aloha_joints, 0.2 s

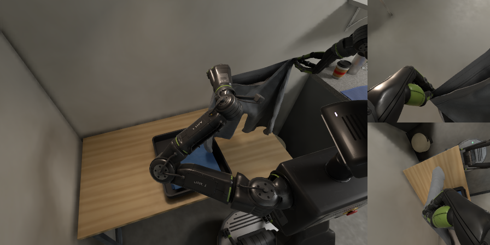R joints 126 49 -72 104 104 -94 -145, 461 -170 572, 86 45 -24, -21 -12 -97, 0, tips 14 45 123, 22 50 126, 4 50 126, -12 47 122, -27 48 109. L joints 91 57 -39 129 53 -78 51, 462 187 568, 74 -17 -65, -63 15 -76, 0, tips 12 -43 123, 21 -48 125, 4 -51 127, -12 -47 122, -27 -49 109. Torso joints 452. Base. Camera -116 486 1029, 64 -16 -75, -28 -96 -4
[1.592, 1.002, -0.683, 2.260, 0.917, -1.365, 0.893, 0.00, 0.012, -0.043, 0.123, 0.021, -0.048, 0.125, 0.004, -0.051, 0.127, -0.012, -0.047, 0.122, -0.027, -0.049, 0.109, 2.198, 0.855, -1.253, 1.807, 1.815, -1.636, -2.539, 0.00, 0.014, 0.045, 0.123, 0.022, 0.050, 0.126, 0.004, 0.050, 0.126, -0.012, 0.047, 0.122, -0.027, 0.048, 0.109, 0.452, 0.000, 0.000, 0.000]

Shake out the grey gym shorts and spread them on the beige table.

[1.587, 1.014, -0.676, 2.261, 0.925, -1.358, 0.888, 0.00, 0.022, -0.084, 0.096, 0.018, -0.024, 0.110, 0.005, -0.034, 0.117, -0.012, -0.048, 0.122, -0.027, -0.049, 0.109, 2.201, 0.851, -1.254, 1.809, 1.813, -1.636, -2.530, 0.00, 0.022, 0.084, 0.098, 0.018, 0.024, 0.111, 0.005, 0.036, 0.118, -0.012, 0.047, 0.122, -0.027, 0.048, 0.109, 0.452, 0.003, -0.023, -0.001]
